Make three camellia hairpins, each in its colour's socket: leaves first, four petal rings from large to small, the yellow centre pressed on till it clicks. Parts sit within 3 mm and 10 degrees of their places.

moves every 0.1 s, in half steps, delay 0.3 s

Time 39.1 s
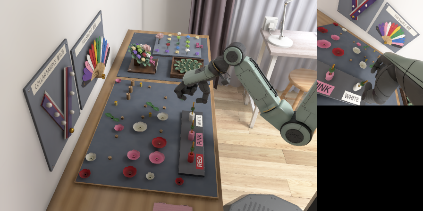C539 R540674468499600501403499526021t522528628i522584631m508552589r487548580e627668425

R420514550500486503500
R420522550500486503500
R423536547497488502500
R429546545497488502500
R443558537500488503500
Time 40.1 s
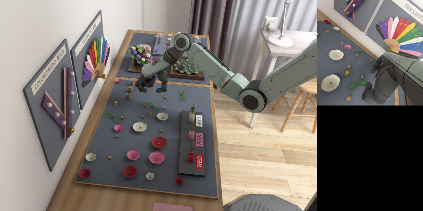C539 R500686492500600496400500499021t522528628i522584631m508552589r487548580e596653450

R500512500
hold
hold
hold
hold
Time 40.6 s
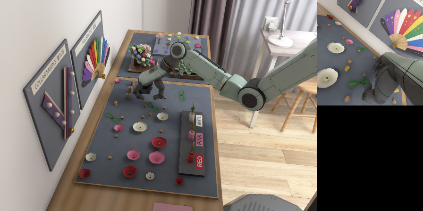C539 R498695493499600495400499495021t522528628i522584631m508552589r487548580e595653450

R502518499
R502536499
R502536499
R500524500
R500514500
hold
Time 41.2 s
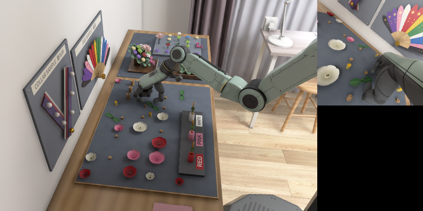C539 R498700493499600495400499495021t522528628i522584631m508552589r487548580e596654450

hold
Rt500501500i500498500
Rt500505500i501495500
hold
Ri501495500
Ri500495500
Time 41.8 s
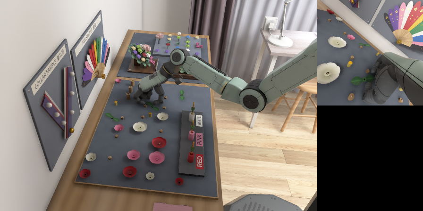C539 R498703493499600496400498495020t522529628i523584630m508552589r487548580e596654450

hold
Rt500502500i500496500
Rt500503500i500496500
Rt500504500i500496500
Rt500504500i500496500
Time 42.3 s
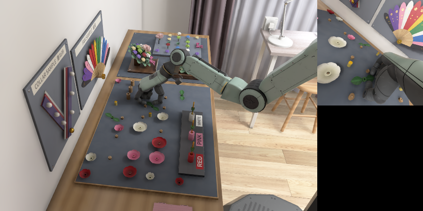C539 R498703493499600496400499495012t522533628i523576630m508552589r487548580e596654450

Rt500504500i500496500
Rt500499500i500498500
Rt500501499r500500499
Rt501502498i501497498m500500496r500500496
hold
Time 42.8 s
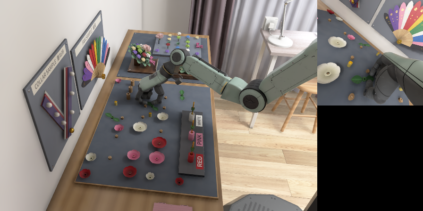C539 R498703493499600496400499495006t522537629i524572631m508552589r487548580e596654450

Rt500504499i500496499m500500496r500500496
Rt500503499m500500496r500500497
Rm500500496r500500497
Rm500500496r500500497
R502498499
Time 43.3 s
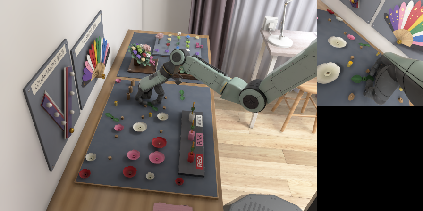C539 R498703493499600496400499495006t522537628i524572630m508552585r487548575e596654450

R504480495500504500500i501496498m500501497r500501498
R506460485500508500500
R518452461502514499500
R527452441502518499500r500501498
R535456425502522499500
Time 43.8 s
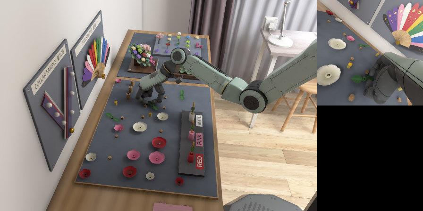C539 R499700492499600496400498497006t522537629i524572631m508553579r487549571e597654449

R539462414499524498500
R543468409499524498500
R543472409500524497500
R545474407500524497500
R543474406500524497500
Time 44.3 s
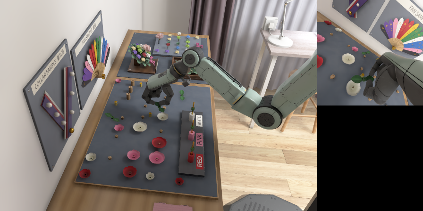C539 R508688474498600497401499517006t522537629i524572631m508553578r487550569e607662436

R543474406500524497500
R542472407500524497500
R542472407500524497500
R545474407500524497500
R543474409499524498500
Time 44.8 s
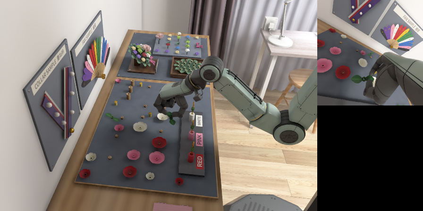C539 R520680448499600499408499540006t522537629i524572631m508553578r487550569e621667422

R540476411499522498500
R534478423499520496500
R528484438499516496500
R519488455499510498500
R510492474499506498500
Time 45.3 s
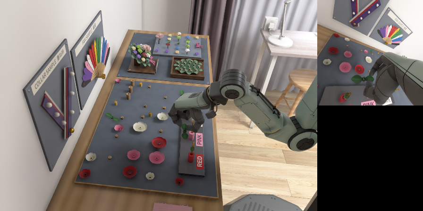C539 R532672424498600500419499559006t522537629i524571631m508553578r487550569e628668416

R506496488
hold
hold
hold
hold
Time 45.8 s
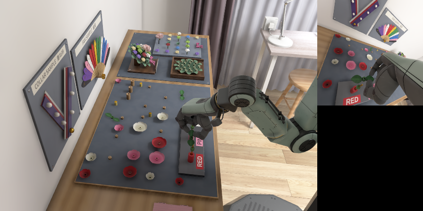C539 R536670415499600500424500565006t522537629i524571631m508553578r487550569e626668414

R511504501
R520510503
R516516501
R507518499
R500516503
R498512504
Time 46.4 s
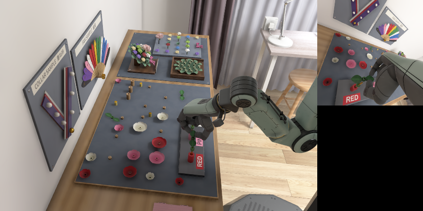C539 R538671415500600500424500565006t522537629i524571631m508553578r487550569e629668415

R499510506
R498512504
R500518500
R500524497
R500528497
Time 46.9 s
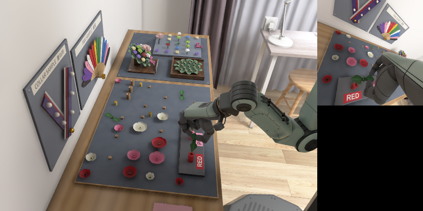C539 R538675416500600500424500565006t522537629i524571631m508553578r487550569e632668416

R502526499
R501516502
R500506500
hold
hold
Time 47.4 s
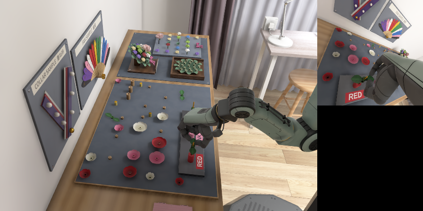C539 R538681416500600500424500565006t522537629i524572631m508553578r487550569e636668417

Rt500502499i500497498
Rt500501500i500499500
Rt500499500i500501500
hold
Rt500498500i500501500
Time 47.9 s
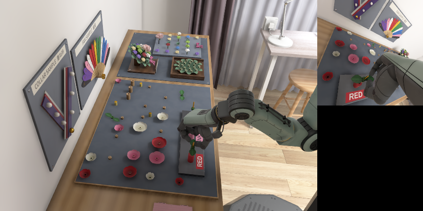C539 R538682416500600500424500565006t522537629i524572631m508553578r487550569e637668417

Ri500502500
Rt500497500i499506500m500499504r500499504
Rt500494500i499509500m500500507r500499507
Rt500492500i499510500m500500507r500499507
Rt500495500m500500506r500499506
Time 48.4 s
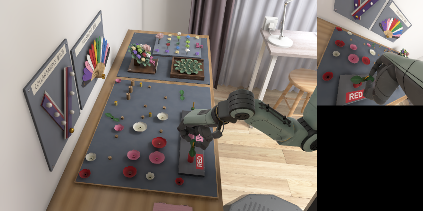C539 R538682416500600500424500565009t522535629i524573631m508553578r487550569e637668417

Rt500499500m500500504
Rm500500503r500500503
R500496500
R498478501500498500500
R494460505500494500500
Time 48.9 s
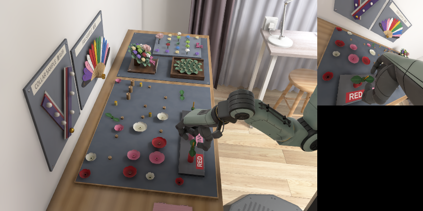C539 R538682416500600500424500565022t522527629i523584631m508552588r487548578e637668417

R472454519500488500500
R449456535500480500500
R431478548500476500500
R420500554498476501500
R419516555498476501500
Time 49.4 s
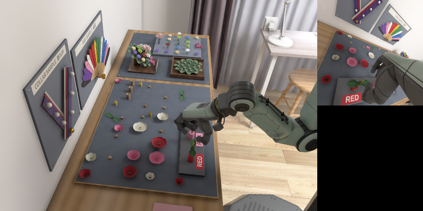C539 R536675418499600500421500561021t522528629i523585631m508553589r487549580e631668416

R420522554500476503500
R420526554500476503500
R420528554500476503500
R420530554500476503500
R422530553500476503500
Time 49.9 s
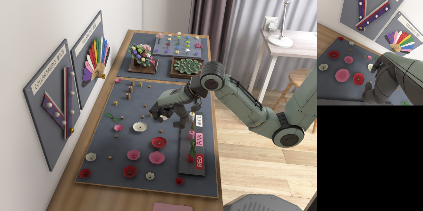C539 R515675432500600498409501541021t522528629i523585631m508553589r487549580e615666419

R422528553498476504500
R422528553498476504500
R422528553500476503500
R422528550500476503500
R429526545500478503500
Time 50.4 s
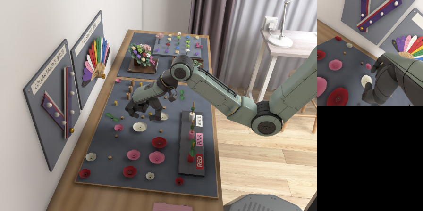C539 R493682447500600497402501518021t522528629i523585631m508553589r487549580e599660428

R435524543500480503500
R441522538500482503500
R450520534500486503500
R455518530500486503500
R455516527500486503500
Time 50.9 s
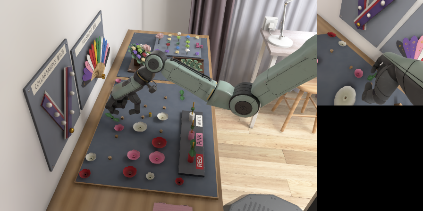C539 R474689459501600496400500498021t522528629i523585631m508553589r487549580e581648439

R460516523500488503500
R466516521501490502500
R474512515501492502500
R482506509
R491504505500498500500
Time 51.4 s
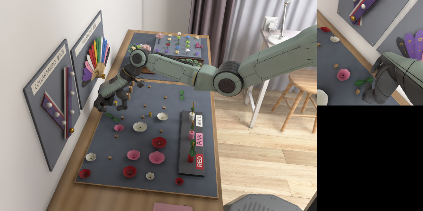C539 R460693469500600496401499483021t522528629i523585631m508553589r487549580e567633448

hold
hold
hold
hold
R502520499
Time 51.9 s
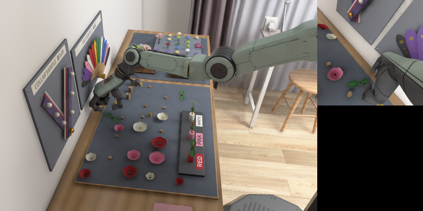C539 R455695472500600495403499478021t522528629i523585631m508553589r487549580e561623452

R503536500
R501536502
R498524501
R500512500
hold
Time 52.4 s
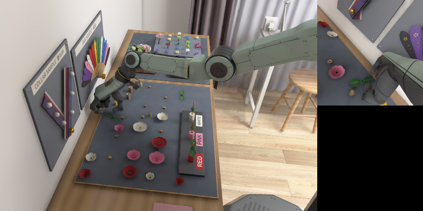C539 R455700472500600496403499477021t522528629i523585631m508553589r487549580e560622452

Ri499500500
hold
Rt500502500i500498500
Rt500505500i500495500
hold
Ri501496500
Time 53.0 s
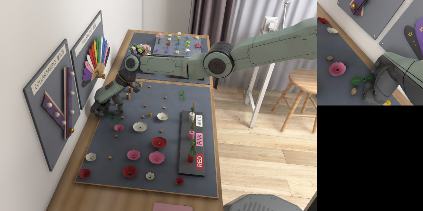C539 R455703472500600496403499478021t522528629i523584630m508553589r487549580e558620453

Ri501496500
Rt500502500i501496500
Rt500502500i500496500
Rt500503500i500496500
Rt500504500i500496500
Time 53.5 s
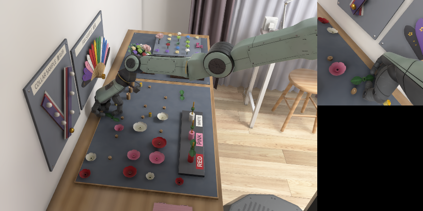C539 R455703472500600496403499478013t522533629i524578630m508553589r487549580e558620453

Rt500504500i500496500
Rt500504500i500496500
Ri501496500
Rt500500499i500499499r500500499
Rt500502498i500497498m500500496r500500496
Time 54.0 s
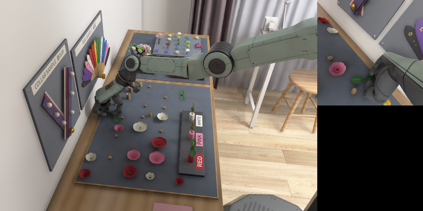C539 R455703472500600496403499478007t522537629i524573630m508553589r487549580e558620453

hold
Rt501504499m500500496r500500496
Rm500500496r500500497
Rm500500496r500500497
Rt500503499m500500496r500500497
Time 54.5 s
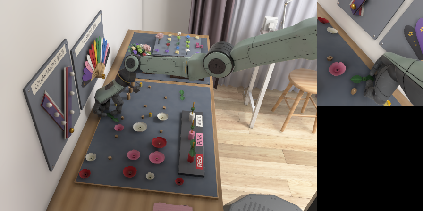C539 R455703472500600496403499478006t522537628i524572630m508553586r487549576e558620453

Rm500500496r500501497
R505492496500502500500
R512484496500506500500
R516480495500506500500i501496499m500501499r500501498
R519478493500506500500
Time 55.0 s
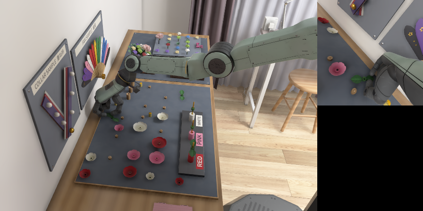C539 R455702472500600496403499478006t522537628i524572630m508553579r487549571e558620453

R527480489500510500500
R534484489500512500500
R537484486500512500500
R537484486500512497500
R543484484500514497500
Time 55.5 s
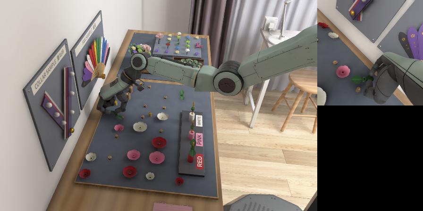C539 R461697470499600496401499486007t522537629i524571631m508554578r487551569e568635448

R552480480500516500500
R560480476500518500500
R569478475500522497500
R575474472500524497500
R581474470500526497500
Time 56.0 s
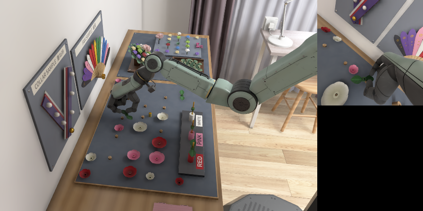C539 R474692465498600497400498500007t522537629i524571631m508554578r487551569e582648441

R588472467500528497500
R593470466500530497500
R594470465502530496500
R594470465502530496500
R594470465499530496500
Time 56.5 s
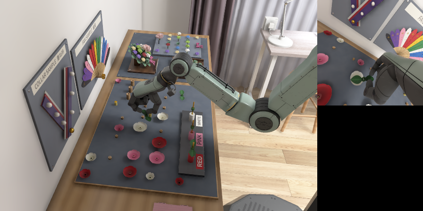C539 R496684457498600498403498525007t522537629i524571631m508554578r487551569e601660431

R593470466499530496500
R588470467502528496500
R582474469502526496500
R569478475499522496500
R552484480499518496500
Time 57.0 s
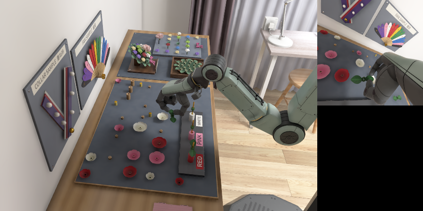C539 R523675448498600499415499552007t522537629i524571631m508554578r487551569e620667422

R533490487500510497500
R518496494500506497500
R506498498
hold
hold
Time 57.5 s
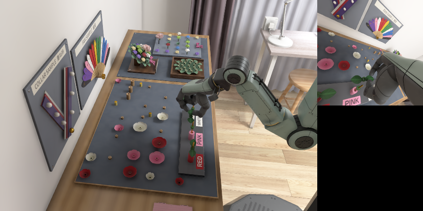C539 R538670443499600500425499566007t522537629i524571631m508554578r487551569e630668418

hold
hold
R510506500
R517510502
R514514502t501503499
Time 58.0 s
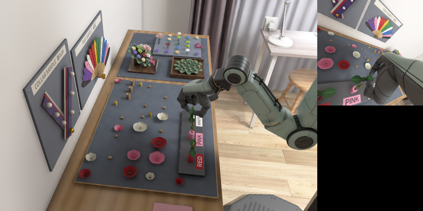C539 R538670442500600500425500566007t522537629i524571631m508554578r487551569e630668418

R507518502
R500516503
R498514504
R499512506
R501510504
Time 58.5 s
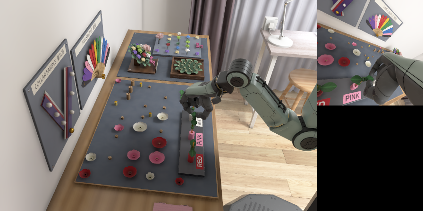C539 R541673443500600500425500566006t522537629i525571631m508554578r487551569e634668418

R500516500
R500526497t500505498i500496498
R500530497
R500526500
R500516500
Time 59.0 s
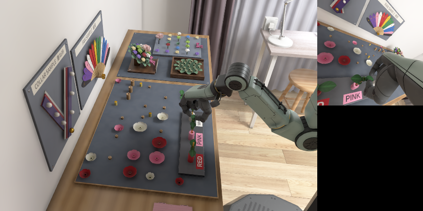C539 R541678444500600500425500566006t522537629i525571630m508554578r487551569e637668417

hold
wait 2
Rt501503499i501498499m500500501r500500501
Rt501499500i500503500m500499505r500499505
Rt501494502i499510500m500498509r500499506
Rt500492500i498512500m500499509r500499507
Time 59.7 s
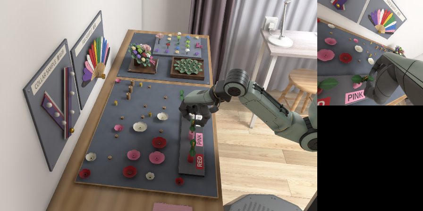C539 R541682444500600500425500566006t522537629i524571630m508554578r487551569e640668417

Rm500500507r500499506
hold
hold
Rr500500501
R500488500
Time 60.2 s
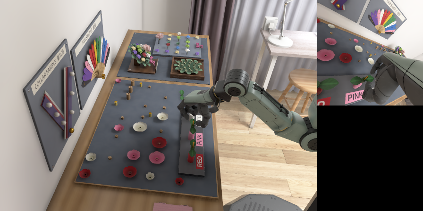C539 R541682443500600500425500566018t522530629i523582630m508552588r487549577e640668417

R500468500500498500500
R499446511500494500500
R499428531498492501500
R497438555498490501500
R494468578500488500500
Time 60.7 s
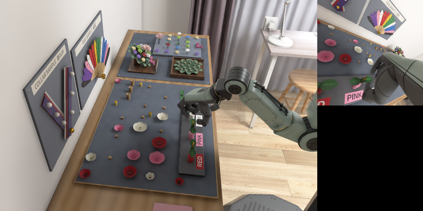C539 R541679443500600500425500566019t522529629i523583630m508552590r487549580e638668417

R494498593500488500500
R493518596498488501500
R495530595498490501500
R495538595501490502500
R494540593501488502500
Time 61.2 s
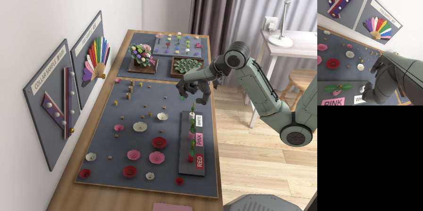C539 R540668460499600499418500558019t522529629i523583630m508552590r487549580e627668422

R494542593501488502500
R494542593501490502500
R495542592500490503500
R494542590500490503500
R495544588501490502500
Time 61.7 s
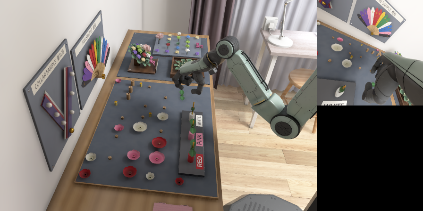C539 R538677487499600497412500548019t522529629i523583630m508552590r487549580e623666430

R493546576501490502500
R495544559501492502500
R497536542501494502500
R497528522
R498518507503498500500
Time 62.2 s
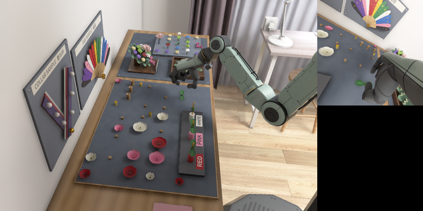C539 R537689511498600496408499538019t522529629i523583630m508552590r487549580e618663443

R500508500
R500502500500500500500
hold
hold
hold
